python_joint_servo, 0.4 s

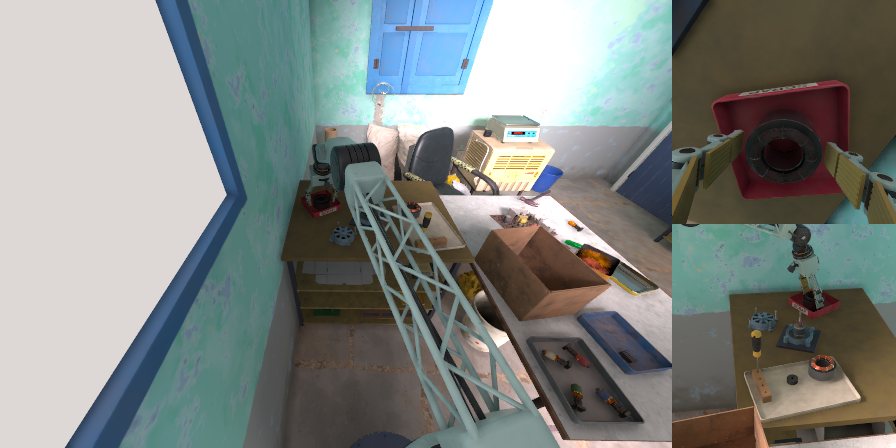R joints -15 77 38 0 49 0, 1172 308 52, 27 7 -96, -26 97 0, 122. Torso joints 199. Base. Camera 64 211 837, 75 1 -66, 1 -100 0
arm.servo_j([-0.265, 1.340, 0.660, -0.004, 0.862, 0.002])
arm.gripper.move(0.122)
torso.move(0.199)
base.move(0.000, 0.000, 0.000)

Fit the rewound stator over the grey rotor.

arm.servo_j([-0.265, 1.313, 0.665, -0.004, 0.884, 0.002])
